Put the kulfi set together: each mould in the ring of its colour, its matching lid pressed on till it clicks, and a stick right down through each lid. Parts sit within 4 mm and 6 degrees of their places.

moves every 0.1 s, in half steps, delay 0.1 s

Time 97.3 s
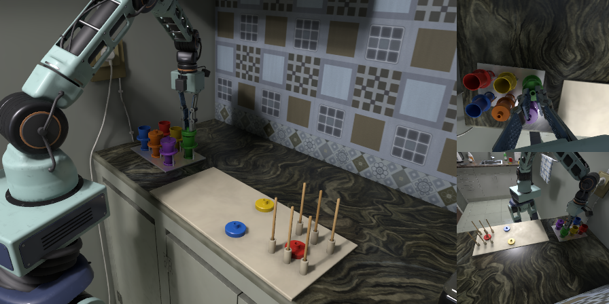C524 R470608542500600499589500454014e451500465

R498524499
R500524497
R500528497
R501532498e512512505
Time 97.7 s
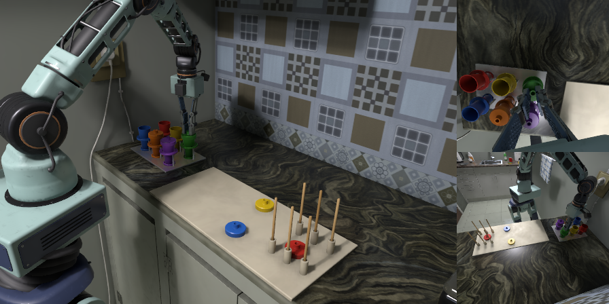C524 R470611542500600501589500454015e451501466

R501530498e513512503
hold
hold
R500516500
R500504500499500502512
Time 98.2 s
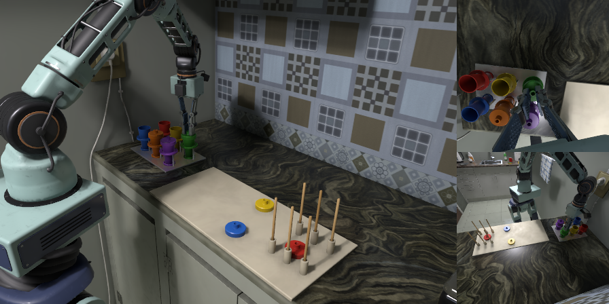C524 R470611542500600501589500454014e452502466

R500500500
hold
hold
R500500500
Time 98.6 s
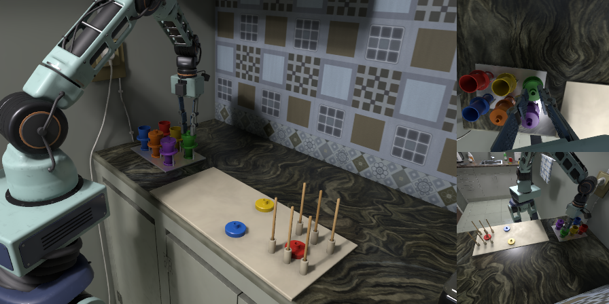C524 R470611542500600500589500454026e452501466

R500492500
R500478500
R500452500
R504434495
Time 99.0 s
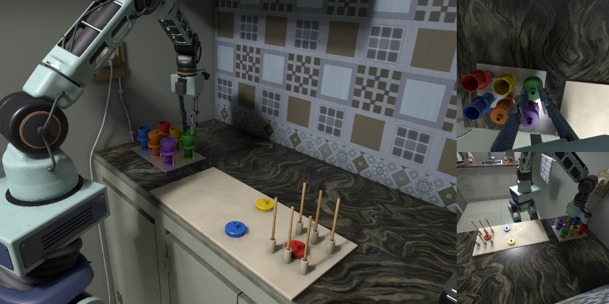C524 R470609542500600500589500454026e452501465

R521432476
R539442452
R553466432
R558490423500500500504
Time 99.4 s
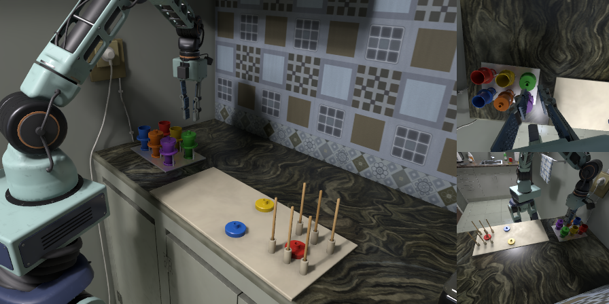C524 R474595537500600500589500454026e450494458

R561506420
R563512417
R562516419e518494455
R561518420e520498459
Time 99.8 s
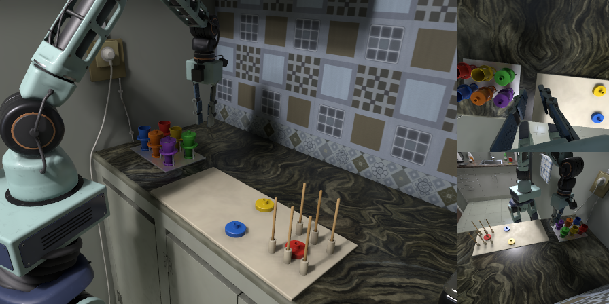C524 R487595519500600501589500454030e451489447

R559522422e518498463
R559524422
R559526422
R561528423
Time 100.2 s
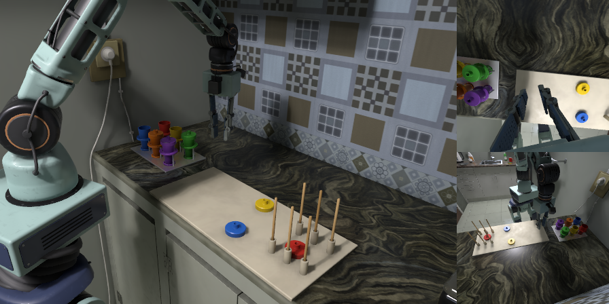C524 R500600501500600501589500454030e455489438

R561530423
R558530423
R558532423
R557534425
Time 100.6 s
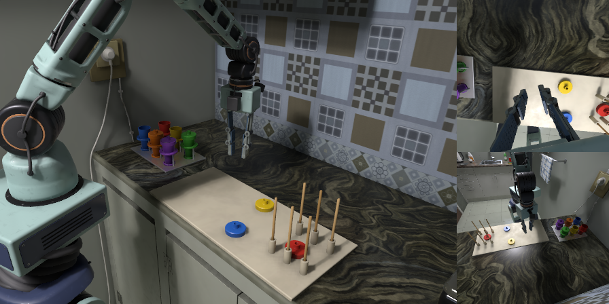C524 R513606484500600500589501454030e460490431

R556536429
R554536431
R544534443e531524474
R532530459
